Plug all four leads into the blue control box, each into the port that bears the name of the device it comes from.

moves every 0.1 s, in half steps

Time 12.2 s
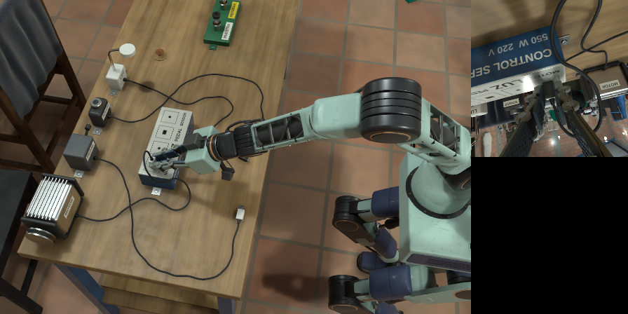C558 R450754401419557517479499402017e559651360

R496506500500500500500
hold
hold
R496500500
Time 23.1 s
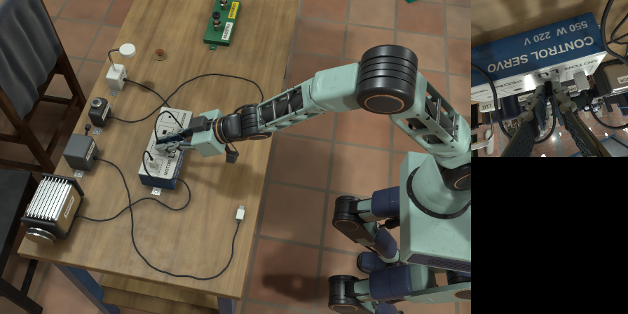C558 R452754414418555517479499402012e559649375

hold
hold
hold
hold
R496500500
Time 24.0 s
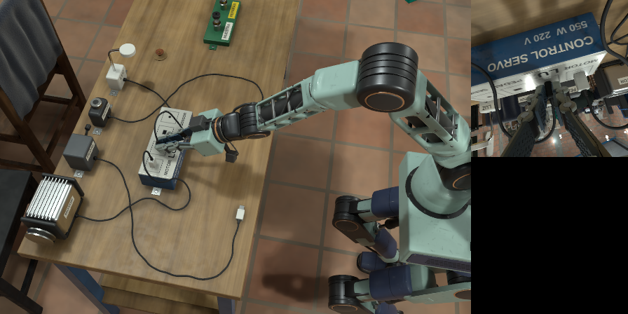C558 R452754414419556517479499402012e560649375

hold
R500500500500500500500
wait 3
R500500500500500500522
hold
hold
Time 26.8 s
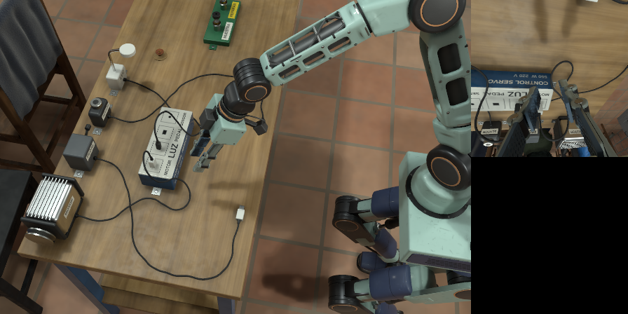C558 R477742394459591491521499402034e584642413

R525500464506472476500
R525502464507472477500
R525506464507470477500
R524508463509472478500
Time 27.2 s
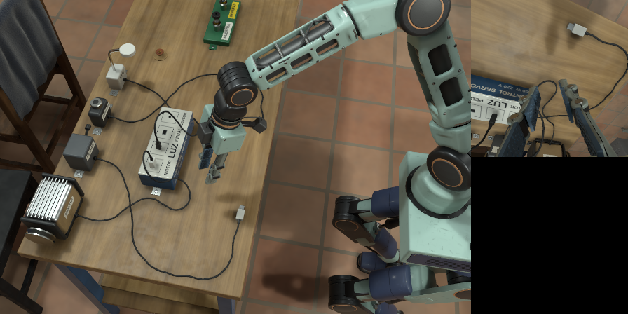C558 R482743386478597489542499409034e579645414

R523508464511472479500
R523508464513472480500
R524510465514472478500
R522512466515472479500
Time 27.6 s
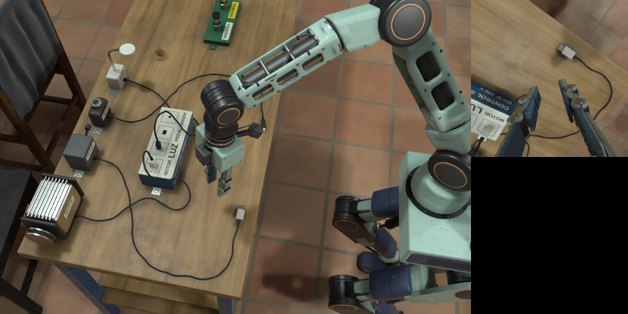C558 R487744380493600495558500419034e571648411

R519514467516470481500
R519514467515470483500
R520516470517472484500
R519518472519472485500
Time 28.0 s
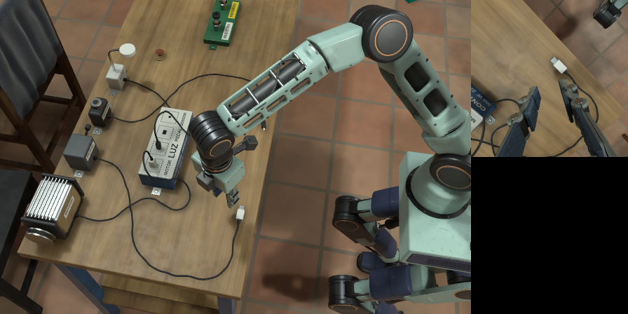C558 R492748372508599509576500435034e562652405

R516520472519472485500
R515520476519472485500
R515522479521472486500
R514522480522470489500
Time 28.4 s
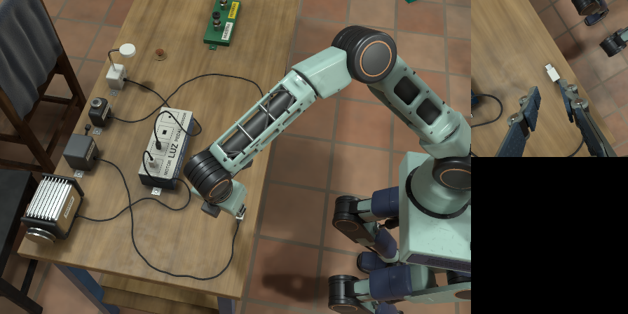C558 R495752367514595526588500453034e555656396

R511524483523472489500
R508522488522474491500
R506522492520474492500
R506522496516478495500e484516478
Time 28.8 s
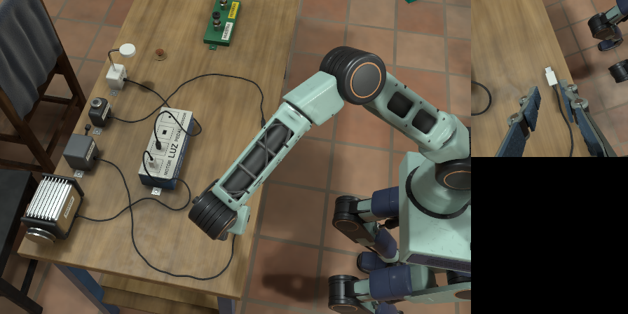C558 R497756365514590542595500470034e549660387

R505520498513484497500e488514485
R503514499510488498500
R502510501
R502506501503498499500
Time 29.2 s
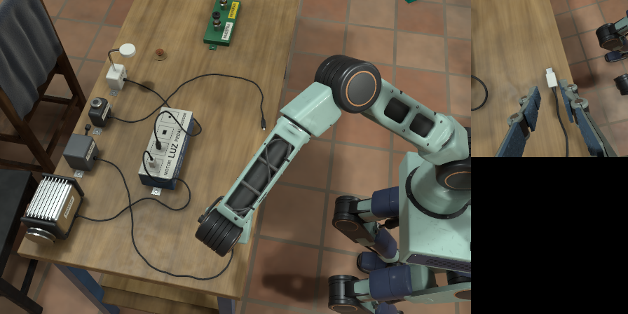C558 R498760365511586550598500479034e547662385

hold
hold
hold
R503512508503500499500
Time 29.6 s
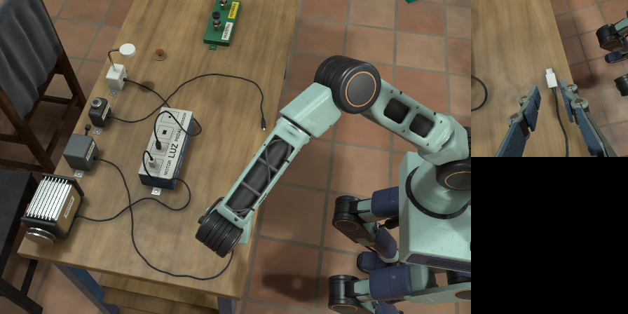C558 R498760365511586551598500479034e547663384

R506524514508500497500
R507532517511500497500
R507534517513500497500
R506530514510500498500
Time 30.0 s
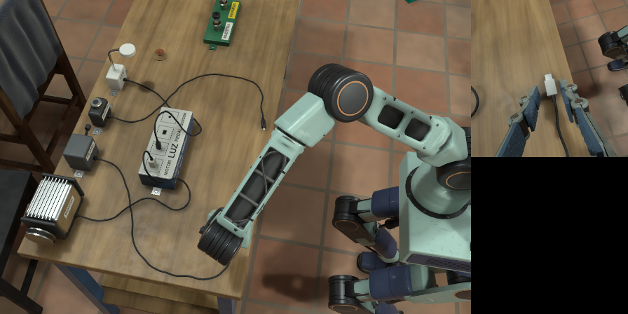C558 R499767369513581557598500479034e545666382

R503524508505500498466
R500514504
R501508503
hold
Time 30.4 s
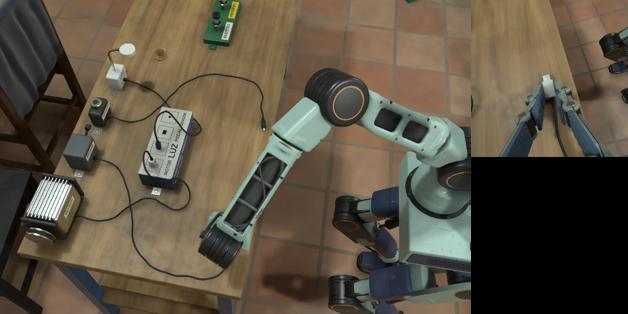C558 R499770369513580558598499479018e543668381

hold
R498480504495500502500
R495458511489502503500
R491448518482508504500e529464544
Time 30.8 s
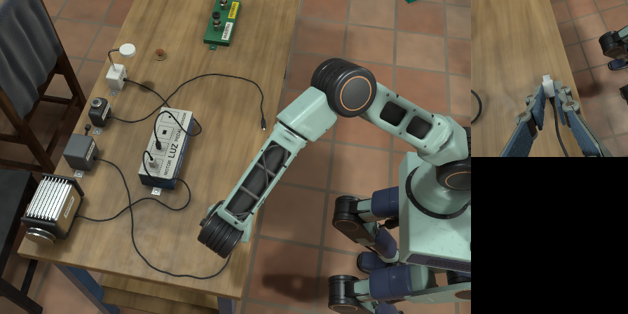C558 R499765371512582555598500478017e546665384

R486454522477514506500e531470554
R482458527474520507500
R482464527474524507500
R480466530475528510500
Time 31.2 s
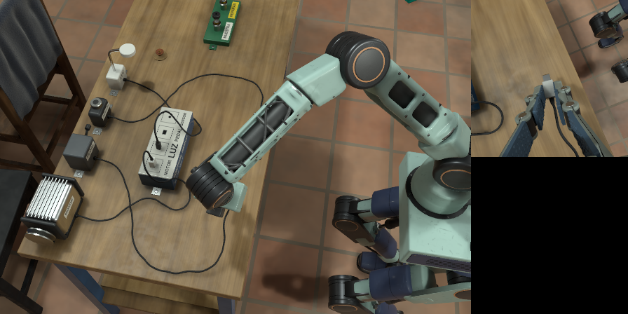C558 R495755376515593535593499463017e552659395

R478470534477528511500
R477470536478528511500
R476474537478528511500
R476476539479528514500
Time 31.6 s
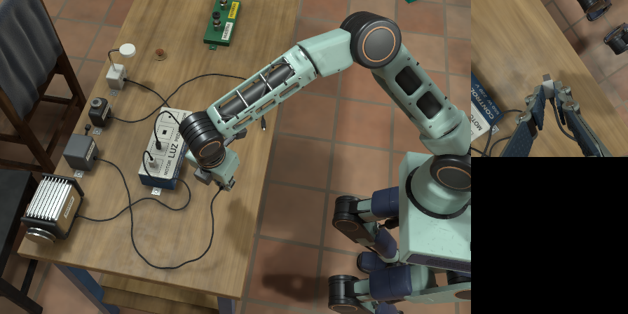C558 R491750383513598518584499446017e558656405

R475476541481528515500
R474476543481528515500
R472480542482528518500
R471482544482528518500
